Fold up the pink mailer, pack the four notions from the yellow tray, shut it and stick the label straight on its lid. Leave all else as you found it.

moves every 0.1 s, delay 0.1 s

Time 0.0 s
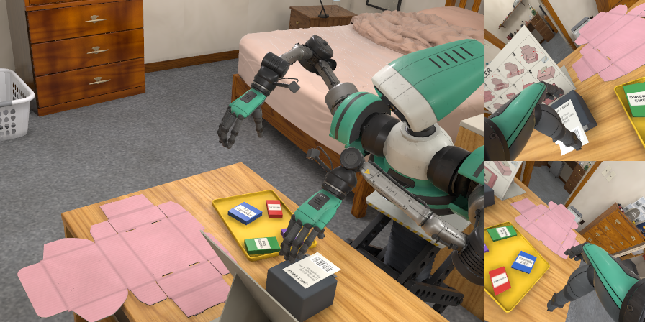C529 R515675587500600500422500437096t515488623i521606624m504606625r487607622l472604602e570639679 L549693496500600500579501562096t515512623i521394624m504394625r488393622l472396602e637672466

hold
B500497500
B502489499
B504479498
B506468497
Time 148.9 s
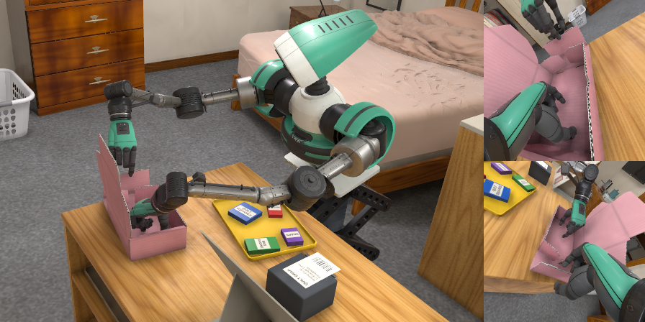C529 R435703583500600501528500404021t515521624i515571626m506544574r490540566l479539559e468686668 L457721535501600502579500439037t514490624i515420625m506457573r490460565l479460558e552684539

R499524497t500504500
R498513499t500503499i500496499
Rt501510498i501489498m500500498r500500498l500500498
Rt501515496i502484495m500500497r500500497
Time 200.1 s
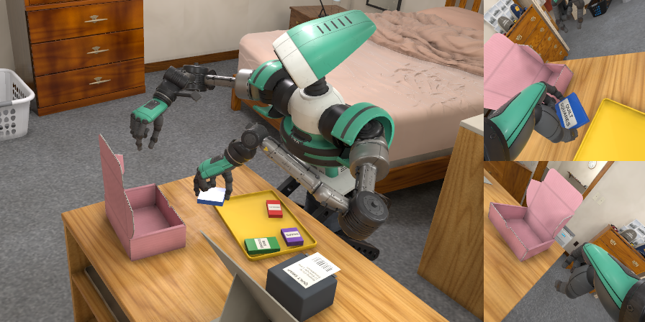C529 R444691600487597480442476422017t515524625i515569625m506543574r490541566l479539560e471679710 L492701556500600500599500489044t515494624i515415625m506456563r490457555l478459551e587688521

L471490488499481501500
L466494480499480501500e473489507
L460498471499480501500
L457501466500480500500
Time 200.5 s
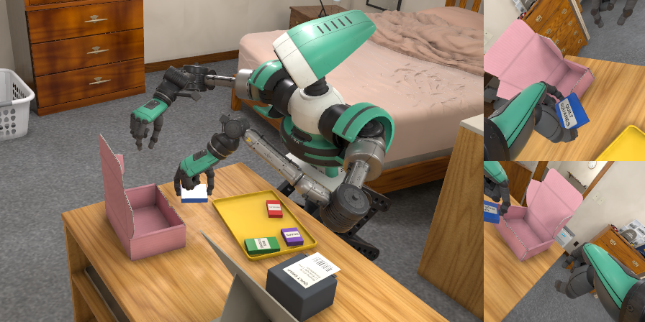C529 R444691600487597480442476422017t515524625i515569625m506543574r490541566l479539560e471679710 L480698551500600500599500516044t515494624i515415625m506456563r490457555l478459551e575685524

L457503466500481500500
L460508469499484501500
L466517473499487501500
L478534482499492501500
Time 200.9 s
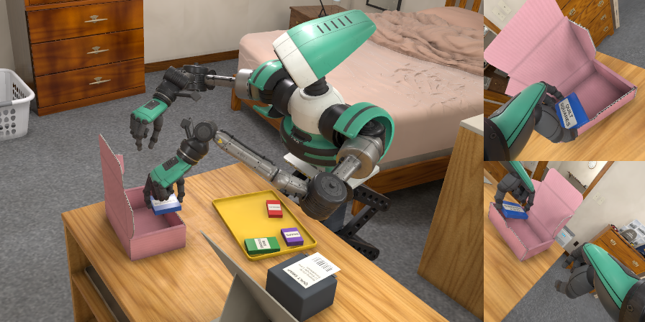C529 R444691600487597480442476422017t515524625i515569625m506543574r490541566l479539560e471679710 L462699538501600501591499541044t515494624i515415625m506456563r490457555l478459551e562681531

L489546491e500516503
L497547497
L500536498t501489500i501511499
L501521500t500496500i500504500
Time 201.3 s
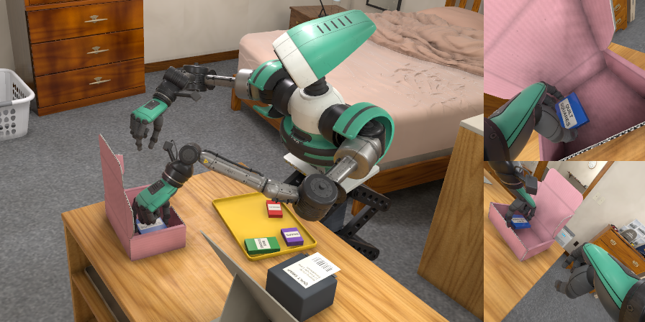C529 R444691600487597480442476422017t515524625i515569625m506543574r490541566l479539560e471679710 L456715533501600500588499548044t515494624i515415625m506456563r490457555l478459551e560686533

Lt500501500i500499500
L500500501t500501500i500499500
Lt500502500i500499500
Lt500502500i500498500
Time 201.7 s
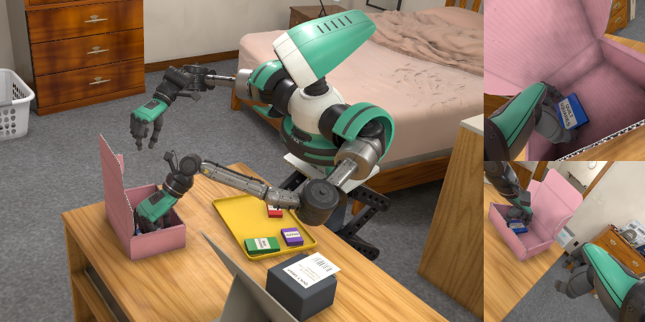C529 R444691600487597479442476422017t515524625i515569625m506543574r490541566l479539560e471679710 L456720533500600500588500548047t515496624i515413625m506456563r490457555l478459551e561689533

Lt500505500i500494500m500500502r500501501l500501501
Lt500508500i500490500m500501506r500501502
Lt500506500r500502506l500501504
Lm500500506r500501504l501501504
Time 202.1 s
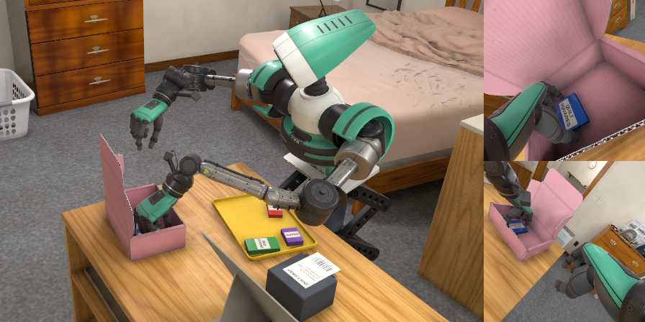C529 R444691600487597479442476422017t515524625i515569625m506543574r490541566l479539560e471679710 L456721533500600500588500548055t515501624i515406625m506456565r490458557l478459551e561689533

Lm500500506r500503504l501501506
Lr500502504
Ll500500504
Lm500500501l500500502
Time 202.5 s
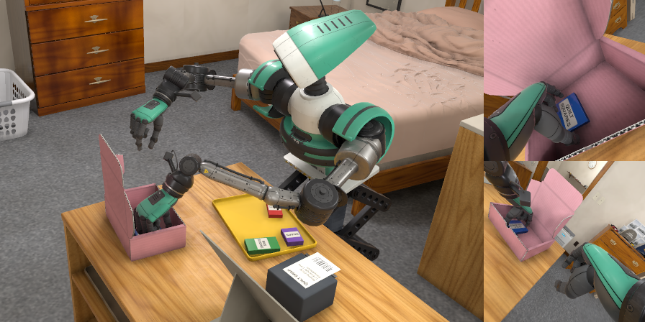C529 R444691600487597479442476422017t515524625i515569625m506543574r490541566l479539560e471679710 L456721533500600500588500547060t515504624i515402625m506457573r490461563l479461558e561689533

Lr500499501
L500496500r500499501
L500478500r500499501
L501458500t500497500i500503500r500499501
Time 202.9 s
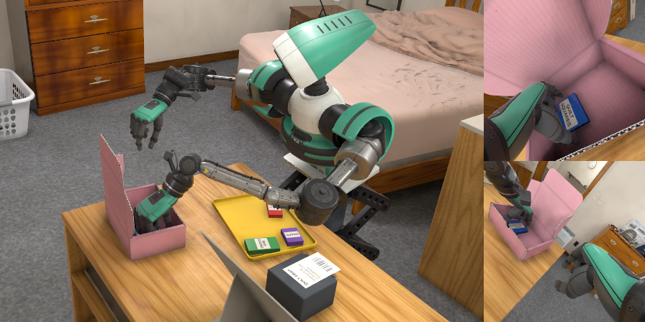C529 R444691600487597479442476422017t515524625i515569625m506543574r490541566l479539560e471679710 L456720533500600500588500548060t515504624i515402625m506457574r490460565l478461559e561689533

L503448501500501500500t500491500i500509500
L507453502499503500500t500496500i500503500
L517470503498509500500t500494501i500506501m500500499r500500499l501500499e513489490
L527487503498515501500t500498500i500502500m500500501r500500501l501500500
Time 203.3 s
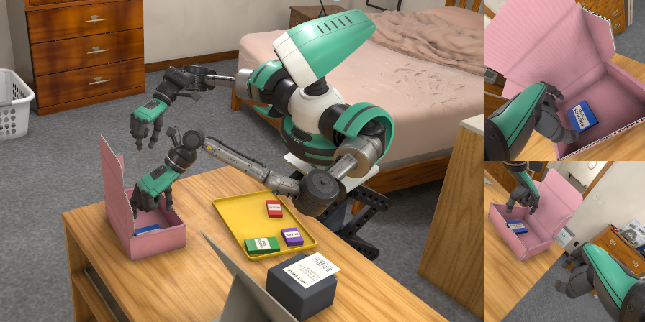C529 R444691600487597479442476422017t515524625i515569625m506543574r490541566l479539560e471679710 L457701533500600499589501545051t515498624i515408625m506457574r490460566l478461559e559682533

L533497503498519501500t500496500i500504500m500500501r500500501
L535499503497520501500
L534499504497520501500t500497500i500503500
L534499504497519501500t500496500i500505500m500500499r500500499
